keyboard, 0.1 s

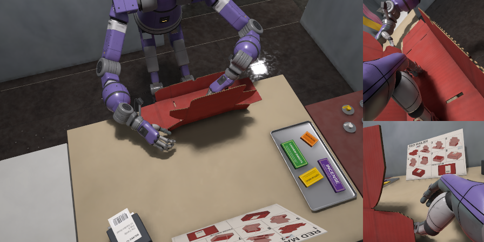R -66 1046 549, 79 61 7, 31 -29 -91, 44, tips 15 17 124, 21 76 125, 4 77 125, -12 78 121. L 150 1074 767, 6 98 -18, 92 1 39, 96, tips 15 11 123, 21 -107 124, 4 -106 125, -13 -107 122. Base. Camera 1889, -2 86 52, 100 2 0

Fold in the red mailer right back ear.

R> a1 f2 w12
